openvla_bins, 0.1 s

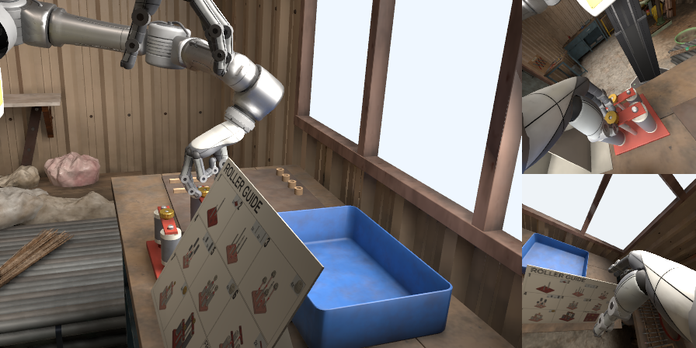R -113 -149 707, -4 94 34, 100 6 -6, 104, tips 9 -10 133, 25 112 135, 7 113 135, -11 113 131. L -116 30 1116, -5 95 32, 91 -9 40, 23, tips 15 -31 134, 26 -70 136, 6 -70 135, -11 -47 61. Base. Camera 569, 4 -94 -33

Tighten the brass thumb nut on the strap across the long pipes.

128 128 128 128 128 128 255 128 128 128 128 128 128 128 128 128 128 128 128 128 128 128 129 102 119 58 128 129 128 128 127 128 128 127 128 128 128 128 128 128 128
